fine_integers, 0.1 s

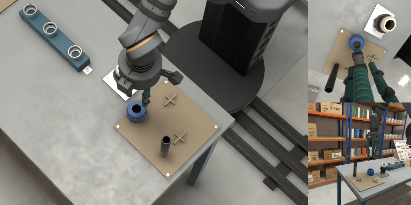R 509 80 162, -1 0 -100, -35 -94 0, 42. Camera 882 445 1404, -28 -24 -93, -70 71 3
50917,7988,16245,30918,-5555,-90,4167

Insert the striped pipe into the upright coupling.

52621,12891,17437,30968,-5543,-73,4165
